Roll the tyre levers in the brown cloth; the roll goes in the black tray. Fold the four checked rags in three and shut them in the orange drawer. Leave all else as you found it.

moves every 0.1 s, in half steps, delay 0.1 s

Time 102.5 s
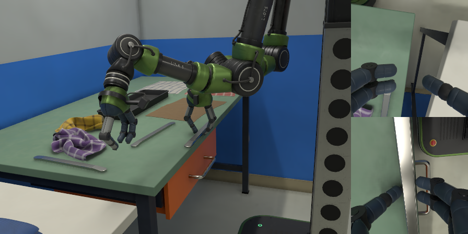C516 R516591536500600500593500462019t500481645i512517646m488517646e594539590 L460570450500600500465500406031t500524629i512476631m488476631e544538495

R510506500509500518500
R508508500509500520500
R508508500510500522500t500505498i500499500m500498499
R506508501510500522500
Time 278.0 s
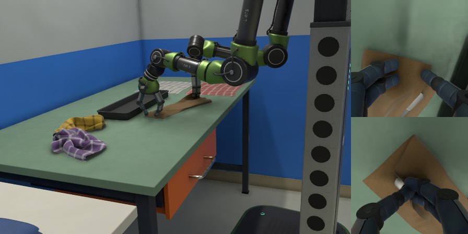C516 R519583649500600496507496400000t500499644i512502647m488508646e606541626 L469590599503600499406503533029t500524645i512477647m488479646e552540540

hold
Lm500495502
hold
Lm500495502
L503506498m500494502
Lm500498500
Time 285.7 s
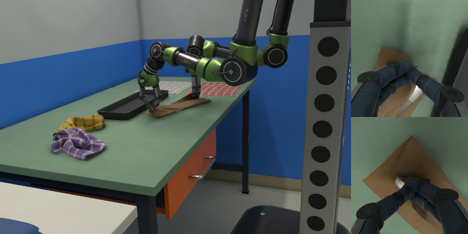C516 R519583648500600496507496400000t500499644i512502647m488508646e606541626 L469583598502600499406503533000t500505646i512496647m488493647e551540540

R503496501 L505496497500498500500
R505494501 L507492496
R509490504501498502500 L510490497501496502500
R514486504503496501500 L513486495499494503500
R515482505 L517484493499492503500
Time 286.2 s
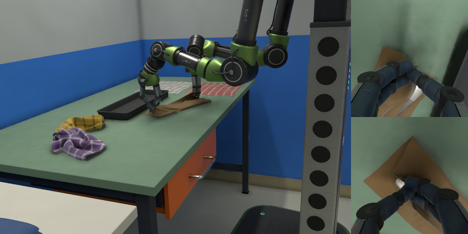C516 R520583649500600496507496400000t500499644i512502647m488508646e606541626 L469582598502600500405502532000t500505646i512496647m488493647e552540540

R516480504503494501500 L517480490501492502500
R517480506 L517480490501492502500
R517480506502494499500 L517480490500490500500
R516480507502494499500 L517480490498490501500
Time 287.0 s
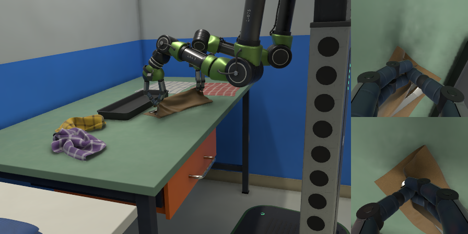C516 R524577651500600499513499401000t500499644i512502647m488508646e610541626 L474577595500600499403501523000t500505646i512495647m488493647e556541537

R511490503502496499500 L510490494500496500500
R507492500 L507492496
L503496498500498500500
hold
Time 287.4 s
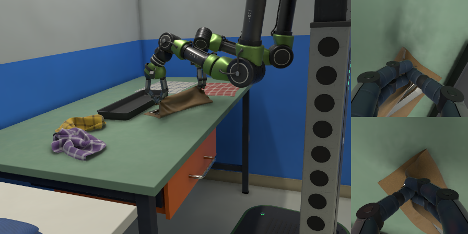C516 R526575652500600500515500401000t500499644i512502647m488508646e612541626 L476575595500600500402500520000t500505646i512495647m488493647e557541537

hold
hold
R503498498 L505498497
R507498496501498502500 L506498494
R513496490 L510496489499502503500
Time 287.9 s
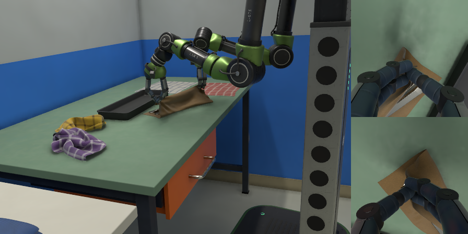C516 R526575651500600500515500401000t500499644i512502647m488508646e612541626 L476575594500600500402500519000t500505646i512495647m488493647e557541537

R519494484503496501500 L512494486500502504500
R526492478504494500500 L518492480500502504500
R533492474505492501500 L523492475501504506500
R537492469505490501500 L525494471501504506500
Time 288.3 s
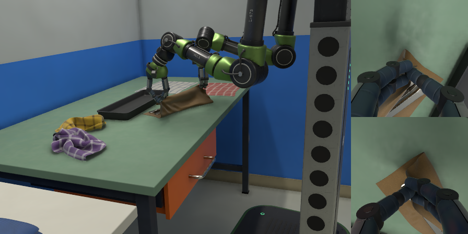C516 R528574650500600501517501401000t500499644i512502647m488508646e615542626 L478574593498600500402498520000t500505646i512495647m488493647e559541535

R539494468506488503500 L526496469502504508500
R538500466508488502500 L527502468502504508500
R538508466508488502500 L528508469502504508500
R536512467508490502500 L528514469502504508500
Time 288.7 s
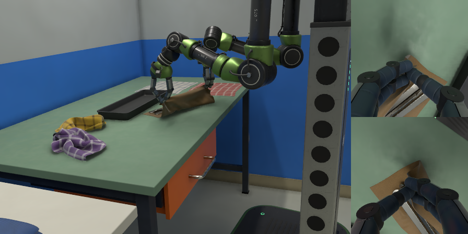C516 R535573644498600506524506403000t500499644i512502647m488509646e624542626 L482574587494600501403494523000t500505646i512495647m488493647e567542528

R535518468509490504500 L527516470503504510500
R535520468511490503500 L527520470502504511500
R535522468511490503500 L528522472503506512500
R533524469511488503500 L528524472503506512500
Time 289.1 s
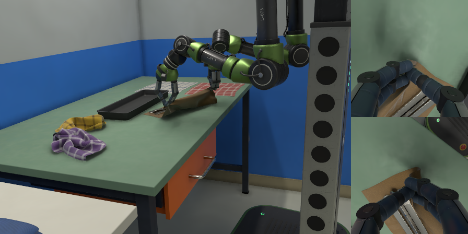C516 R540576639496599510529511405000t500499644i512502647m488509646e630541627 L486576583490599503404489525000t500505646i512495647m488493647e573541523

R533528469511488503500 L526526473503506512500
R532530472511488503500 L524528474503506512500
R529534474510488506500 L524530477504506511500
R527536475510488506500 L522534478504506511500
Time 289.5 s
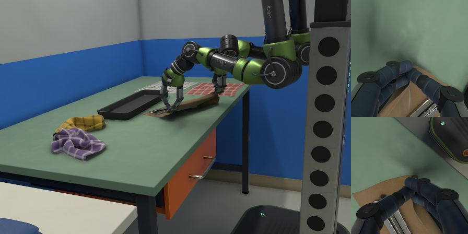C516 R545580634494598516535518408000t500499644i512502647m488509646e637540630 L490580579483598505406483528000t500505646i512495647m488492647e581539516

R524536477510488506500 L520534479504506511500
R521534481511488503500 L518532483503506512500
R517530485509490504500 L515528486502504511500
R512522488 L511520491
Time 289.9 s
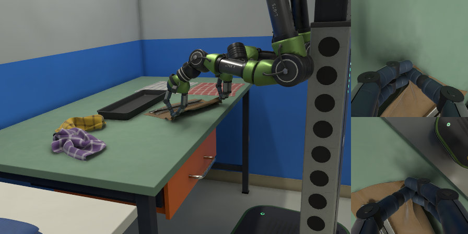C516 R548585631489597522540524412000t500499644i512502647m488509646e642539634 L493586576477597508408476530000t500505645i512495647m488492647e588537510

R509516492504496502500 L508514493500502504500
hold
L502504496501500502500
hold
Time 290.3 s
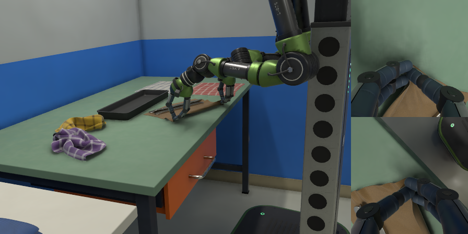C516 R550589629487596524543527414000t500499644i512502647m488509646e643538636 L494588575474596509409473532000t500505645i512495647m488492647e590536508

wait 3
Lt500485492
Rt500502498i500496497m500497498 Lt500492495i500506496m500507496
Rt500489501i500509499m500506500 Lt500506499i500493499m500496499
Rt500482501i500513499m500512500 Lt500516500i500486500m500488500
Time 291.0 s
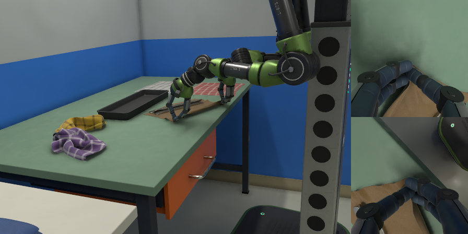C516 R550589629487596524543527414000t500498644i512503647m488509646e643538636 L494589575474596509409472531000t500505645i512495647m488492646e590535508

Rt500480502i500515500m500512501 Lt500518501i500484500m500487500
Rt500488501i500513501m500508501 Lm500490501
Lt500505500i500494500
Li500498500
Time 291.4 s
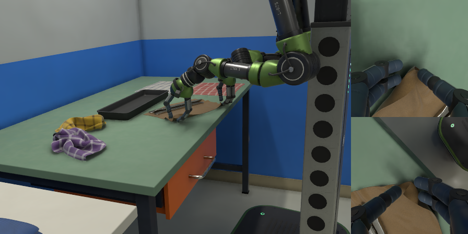C516 R550589629487596524543527414022t500479645i512517646m488520646e643538636 L494589575474596509409472531024t500521645i512481646m488480646e590535508

hold
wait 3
R503498498 L501498497
R507498496 L504498495
R512496493 L508496490
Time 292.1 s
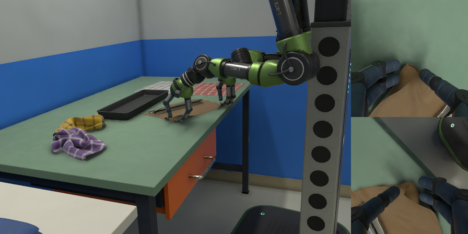C516 R550589629487596524543527414026t500478646i512521647m488521647e643538636 L494589574474596509409472531026t500522645i512479646m488479647e590535508

R517494490 L513494483
R524488490497502499500 L515488477499500498500
R528482493495504499500 L513482474500498496500
R525474504491508496500 L509474476498494489500
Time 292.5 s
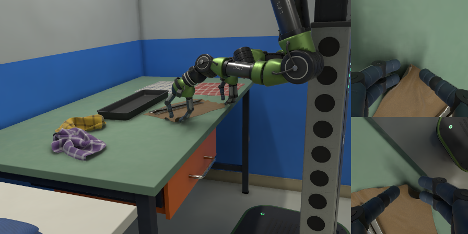C516 R553587628487596524542527414026t500478646i512521647m488521647e644538637 L496587572474596509409473531026t500522645i512479646m488479647e592534506

R519468512488510495500 L501468478497490488500
R514464520487514494500 L495464484496488486500
R510464522485514495500 L491462484495488484500
R509462523485514495500 L492462486495488484500
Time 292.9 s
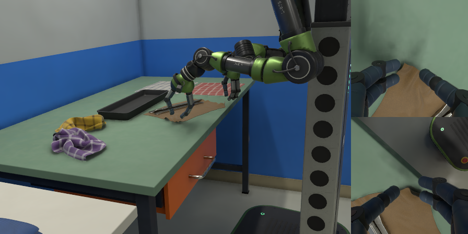C516 R556582629491598518538520410026t500478646i512521647m488521647e647537637 L497583568480598506406479527026t500522645i512479646m488479647e593534508

R509464523487514494500 L490462487495490484500
R509468520489512493500 L493466488495490487500
R507472517490510494500 L494472490496492489500
R507478512494508497500 L495480491
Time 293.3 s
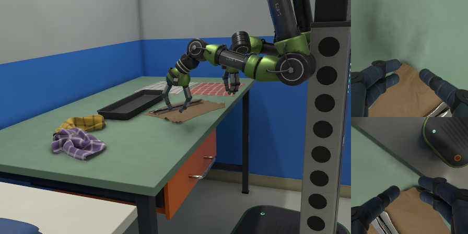C516 R558577633496599511531512406026t500478646i512521647m488521647e647537633 L495577566488599503403488521026t500522645i512479646m488479647e590537513

R505486509496506498500 L497486495497496495500
hold
hold
hold
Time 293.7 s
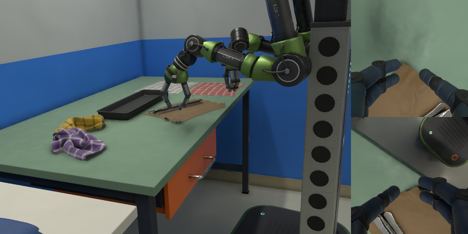C516 R558575634497600508529509405026t500478646i512521647m488521647e647538632 L495575565491600501402491519026t500522645i512479646m488479647e588538515

hold
R496498500t500492500i500509500m500508500 L498498501502498499500t500496500i500504500m500506500
R490498499498498501500t500483500i500517500m500517500 L494498506503494498500
R478498499497496499500t500480500i500520500m500520500 L487498513505488497500t500496500i500504500m500506500
R464498498497494499500 L479500519507482496500t500496500i500505500
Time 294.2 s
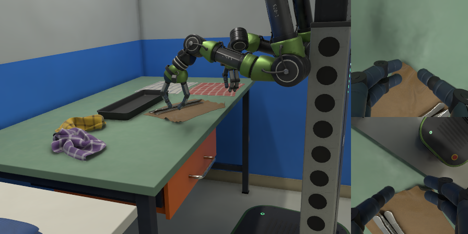C516 R557575634497600508529509405048t500467646i512532647m488532647e646538631 L494575566492600502402492517019t500519645i512482646m488483647e587538515

R450498497499492498500 L472500528509474495500t500495498i500504499m500505498
R438498497497490499500 L466500534509468492500t500498500i500502500m500501500
R429498498497490499500 L462498538511462491500t500495499i500503499m500505499
R425498498497488499500i500501500 L459498540510460489500t500500501i500500501m500499500
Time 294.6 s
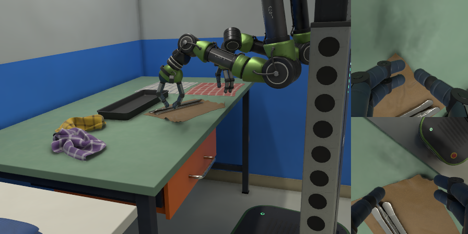C516 R548574634498600506534507406069t500456646i512542647m488542647e637540628 L489575571495600507400495500011t500514645i512486646m488487646e578540520

R424496496497488499500 L459498540510460489500t500497499i500503499m500502499
R424496496497488499500 L460498542509460488500t500502501i500500501m500498501
R425496495497488499500 L460498542509460488500m500498501
R425496495497488499500 L460498542509460488500
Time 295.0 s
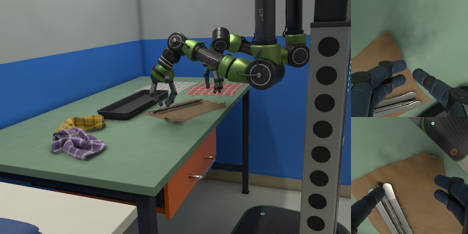C516 R536574633499600505539505408069t500456646i512542647m488542647e628541627 L483575577499599511402502480009t500514645i512487646m488487646e570541526

R424496496496488500500 L460498542509460488500
R424496496496488500500 L460498542508460486500
R424496496497488499500 L460498542508460486500
R425496495497488499500 L459498540508460486500
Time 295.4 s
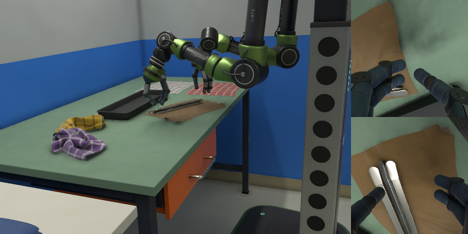C516 R524574633499600502546503411069t500456646i512542647m488542647e616542625 L476575584504599516410510458011t500515645i512486647m488486647e559542534

R425498495497488499500 L460498542507460484500
R425498495494488501500 L460500542507462484500
R425504491490488503500 L465504546508462482500
R425508484485488506500 L471512549508464482500
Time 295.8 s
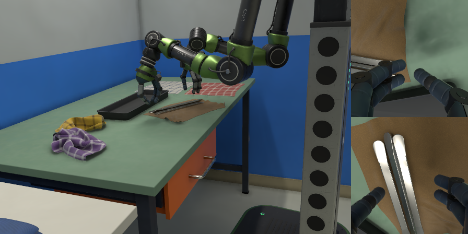C516 R511574632500600500552500414069t500456646i512542647m488542647e605540624 L469575592508597522422520440011t500515645i512486647m488486647e548540541

R425516475480488509500 L479518554509464481500
R426522469477488511500 L482524557509466481500
R430526467475490512500 L485526557509468481500
R433526465474490515500 L489526555508470479500
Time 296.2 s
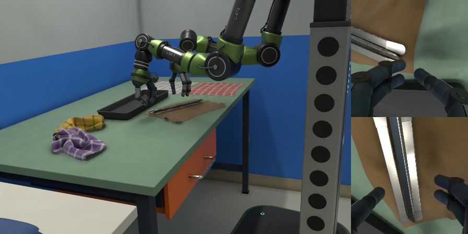C516 R498577628496599489558493418069t500456646i512542647m488542647e596539624 L465578601514595529439531427011t500515645i512486647m488486647e539536548

R442522469476492514500 L490524550508474482500
R452520473479492512500 L492520542507478484500
R466512481484494509500 L495514531506484490500
R476508486 L498508520503490494500
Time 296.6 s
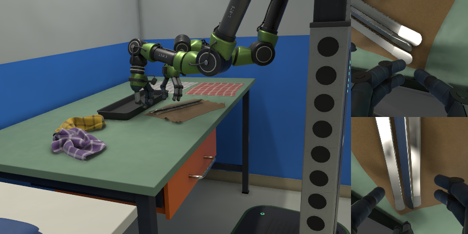C516 R488581622490596475562487423069t500456646i512542647m488542647e590537624 L463583609519591536455541421011t500515645i512486647m488486647e531532554

L500504512502494496500
hold
R501500497499500503500
R502498499 L502498499500500500500
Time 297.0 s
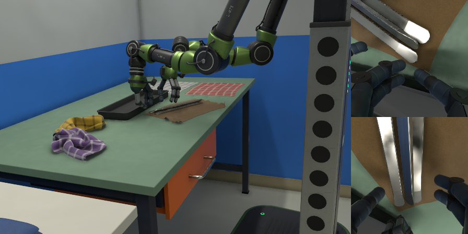C516 R486582621489596473563486424069t500456646i512542647m488542647e589537625 L463583611520591537457542420011t500515645i512486647m488486647e530532554

hold
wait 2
R503500501
R503504501 L503500501
R503508501 L503504501
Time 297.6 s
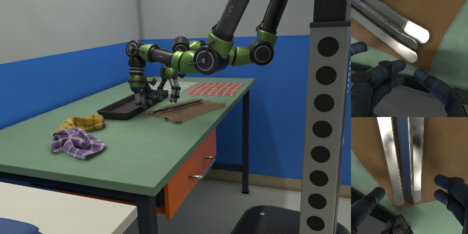C516 R486582621488596473563486424069t500456646i512542647m488542647e590537625 L463583611520591537457542420011t500515645i512486647m488486647e530532554

R502512499 L503508501
R502516499 L502510499
R502518499 L503512498
R502522499 L503514498
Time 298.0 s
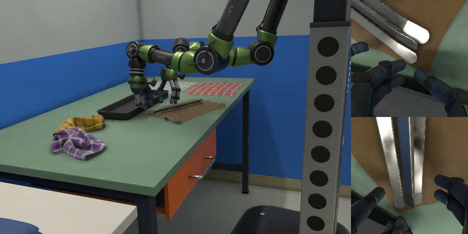C516 R486583621488596473563486424069t500456646i512542647m488542647e590537625 L463584611520591537457542420011t500515645i512486647m488486647e530532554

R503522501 L503516498
R503520501 L504514500
R503516501 L503512501
R502512499 L503508501
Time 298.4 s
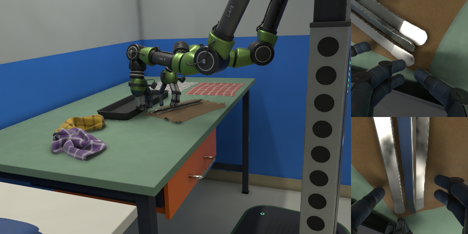C516 R486587621488596473563486424069t500456646i512542647m488542647e590537625 L463587611520591537457542420011t500515645i512486647m488486647e530532554

R502508499
L502502499
hold
hold
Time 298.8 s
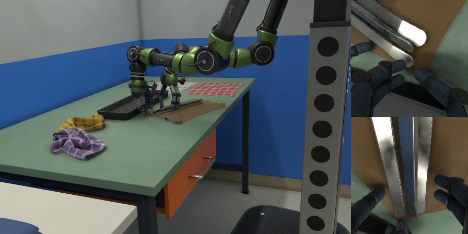C516 R486589621488596473563486424069t500456646i512542647m488542647e590537625 L463588611520591537457542420011t500515645i512486647m488486647e530532554

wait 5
L502500499
L502502499
hold
L503502501
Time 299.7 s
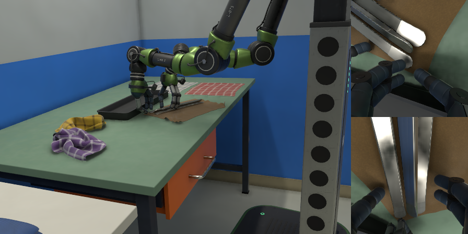C516 R486589621488596473563486424069t500456646i512542647m488542647e590537625 L463589611520591537457542420011t500515645i512486647m488486647e530532554

L503502501
L503502501
R503500501 L502502499
L502502499
hold
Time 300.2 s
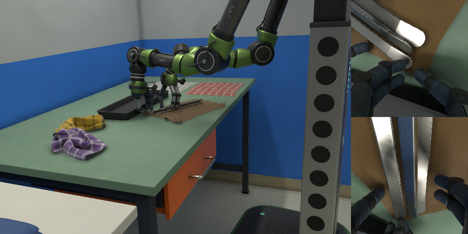C516 R486589621488596473563486424069t500456646i512542647m488542647e590537625 L463589611520591537457542420011t500514645i512486647m488486647e530532554

L503502501
L503504501
Lt500502501
L503504501
L503506501
Lt500504502
L502498499
L503498501t500506502
hold
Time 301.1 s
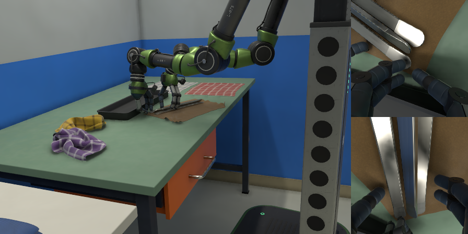C516 R486589621488596473563486424069t500456646i512542647m488542647e590537625 L463590611520591537457542420009t500513645i512486647m488486647e530532554

Lt500506502
hold
Lt500506502
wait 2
R503500498
R505500497 Lt500506502
R506498494500498500500
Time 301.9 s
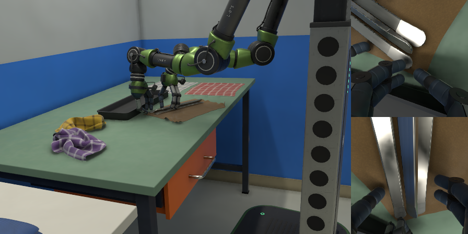C516 R486589621488596473563486424069t500456646i512542647m488542647e590537625 L463589611520591537457542420011t500514645i512486647m488486647e530532554

R509498492500496500500
R511498491 Lt500507502
R515500489500496500500
R513500487500496500500
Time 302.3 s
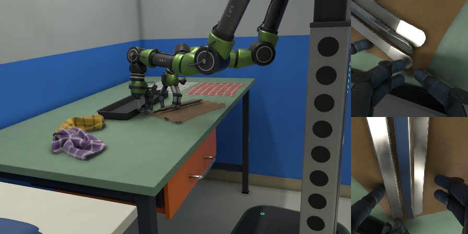C516 R487589620489596473564487425070t500456646i512542647m488542647e591537624 L463589611520591537457542420011t500514645i512486647m488486647e530532554

R515500486500494500500
R515500486
R515500486500496500500t500502500
R515500486500496500500
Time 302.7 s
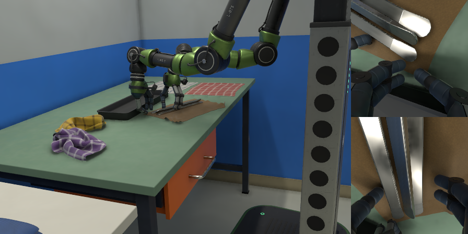C516 R489589618489596473566487426071t500454646i512542647m488542647e593538624 L463589611520591537457542420011t500515646i512486647m488486647e530532554

R515500486500496500500t500503500
R513498487500494500500
R513498487
R511500491499496498500t500503500
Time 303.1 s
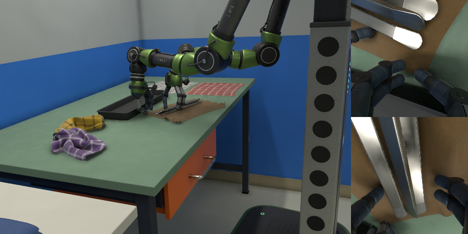C516 R491589616490596473568487428070t500455645i512542647m488542647e595538624 L463589611520591537457542420011t500515646i512486647m488486647e530532554

R509500492
R508500493
R507500496500498500500
Rt500503500
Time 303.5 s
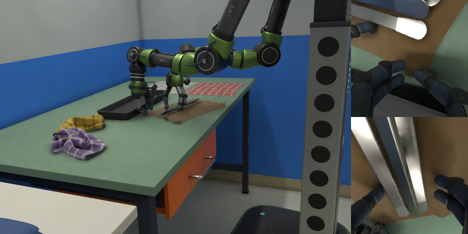C516 R493589615491596473569486429070t500456645i512542647m488542647e596539624 L463589611520591537457542420012t500515646i512486647m488486647e530532554

Lt500507501
hold
hold
Lt500506502
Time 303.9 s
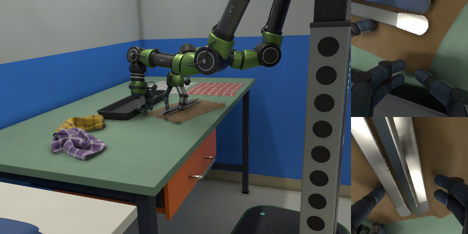C516 R493589615491596473570487430069t500456645i512542647m488542647e597539624 L463589611520591537457542420012t500516645i512486647m488486647e530532554

hold
Lt500505502
hold
R500498500t500501500i500494500m500493500 Lt500513502i500492500m500492500
R500492500t500501500i500488500m500488500 L503498498t500516502i500491500m500491500
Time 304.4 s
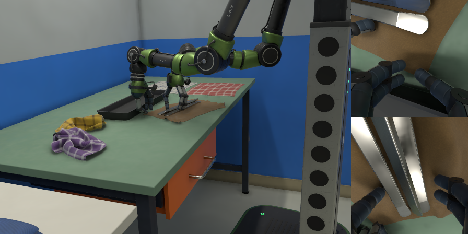C516 R493589615491596473570487430069t500456645i512542647m488542647e597539624 L463589611520591537457542420012t500516645i512486647m488486647e530532554

R499482503t500501500i500488500m500488500 L503492498t500517502
R498468504t500501500i500488500m500488500 L503484498t500516501m500496500
R501460513502504499500t500503500i500499500m500499500 L502480496498502501500
R514462531504512495500t500513498i500494498m500494498 L502476496497508506500
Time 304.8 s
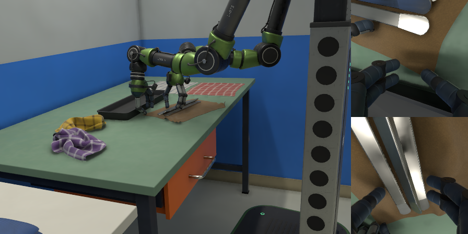C516 R493587615491596472570487430056t500457645i512530647m488530647e596539624 L463588611520591537457542420032t500527646i512478647m488478647e530532554

R528470551507518491500t500505500i500494500m500495500 L504476495494514510500t500501500
R539480563508524490500t500510500i500495500m500496500 L506478494494518513500t500492500
R544486571510526489500i500499500m500500501 L505482493492520514500t500490500
R545490573510528489500t500514498i500492498m500492498 L505486493490522515500
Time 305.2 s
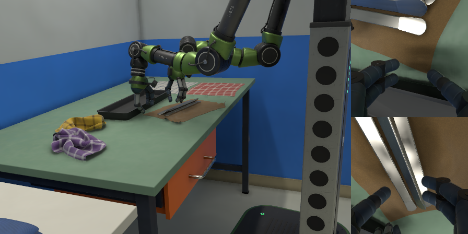C516 R496582622492597476563486424042t500466645i512524647m488525646e597539625 L463585610518592534451538422038t500532646i512477647m488477647e532533554

R545492576510528489500t500504500i500499500m500498500 L505486493490522515500t500496499
R544492574511528491500t500504501 L505486492490522515500
R545492576513528490500t500506499i500496499m500496499 L505486492489522513500
R545490573514528492500t500500501i500501501m500501501 L505488492489522513500
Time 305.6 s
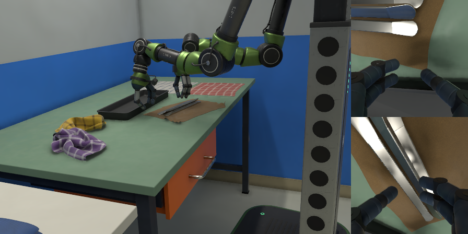C516 R503581634494598482550488414030t500475645i512522646m488522646e600540626 L464582609514595527439530427030t500524646i512477647m488477647e535534554

R546492575514528492500t500499501 L505488492489522513500
R545492573514528492500t500498501i500503501m500503501 L505488492489524513500
R545492573512530493500 L505486492489524513500
R544492571512528493500 L507488491488522512500
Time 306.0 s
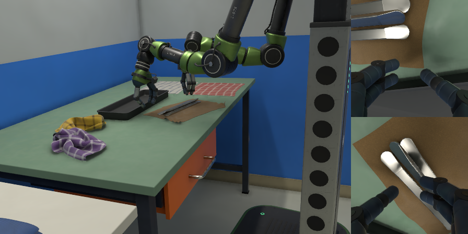C516 R510579647496599490535492407029t500476646i512522647m488522647e603540627 L464581607510598519428520434030t500524645i512477647m488477647e537535553

R542492568512528493500 L506488494490520511500
R535494560510524494500 L505488492491518508500
R529494550510520497500 L503490494492516507500
R521496536508514498500
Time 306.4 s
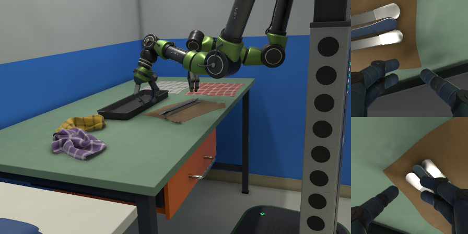C516 R517578658499600497520497402030t500476646i512523647m488523647e604540628 L465579606506599512419512442030t500524645i512477647m488477647e539536552

R515496521 L503496498498508504500
hold
hold
hold
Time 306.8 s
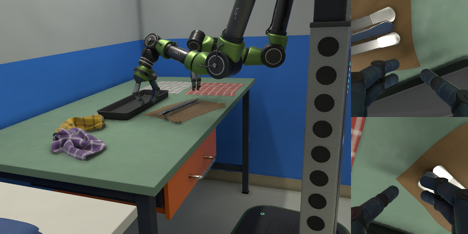C516 R519578663499600500514500401030t500476646i512523647m488523647e605540628 L465578606504599510416509446030t500524645i512477647m488477647e540536552

hold
R502500499t500505500i500494500m500495500 L503498501500502500500t500507500i500493500m500493500
L506498503498506501500t500515500i500485500m500485500
R500500500t500505500i500494500m500495500 L514498508498512501500t500519500i500481500m500481500
R499502503t500501500i500499500m500499500 L520498514498518504500
